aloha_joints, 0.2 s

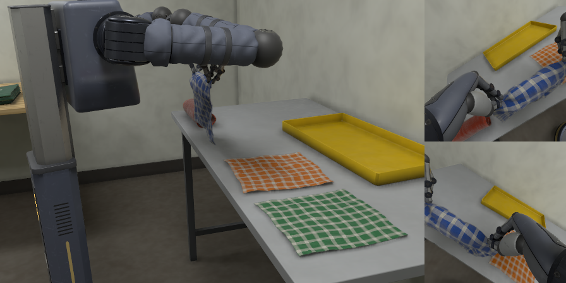R joints 82 13 -80 125 49 -105 111, 412 57 264, 2 22 -98, 100 -9 0, 0, tips 14 42 125, 23 44 124, 7 51 126, -10 43 56, -22 42 51. L joints 38 74 -28 129 77 -69 35, 449 251 264, -6 -21 -98, -96 28 0, 0, tips 15 -39 124, 25 -51 126, 6 -51 124, -10 -43 56, -22 -41 51. Torso joints 732. Base. Camera -224 -1229 530, 42 85 -32, 89 -45 -4
[0.665, 1.283, -0.485, 2.243, 1.344, -1.206, 0.616, 0.00, 0.015, -0.039, 0.124, 0.025, -0.051, 0.126, 0.006, -0.051, 0.124, -0.010, -0.043, 0.056, -0.022, -0.041, 0.051, 1.437, 0.233, -1.394, 2.186, 0.857, -1.830, 1.946, 0.00, 0.014, 0.042, 0.125, 0.023, 0.044, 0.124, 0.007, 0.051, 0.126, -0.010, 0.043, 0.056, -0.022, 0.042, 0.051, 0.732, 0.000, 0.000, 0.000]

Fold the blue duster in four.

[0.666, 1.281, -0.486, 2.242, 1.343, -1.208, 0.615, 0.00, 0.021, -0.080, 0.100, 0.017, -0.029, 0.115, 0.004, -0.035, 0.114, -0.010, -0.044, 0.055, -0.021, -0.041, 0.051, 1.436, 0.234, -1.394, 2.185, 0.856, -1.828, 1.944, 0.00, 0.021, 0.083, 0.100, 0.016, 0.028, 0.115, 0.004, 0.030, 0.112, -0.010, 0.044, 0.056, -0.021, 0.041, 0.051, 0.732, 0.000, 0.000, 0.000]
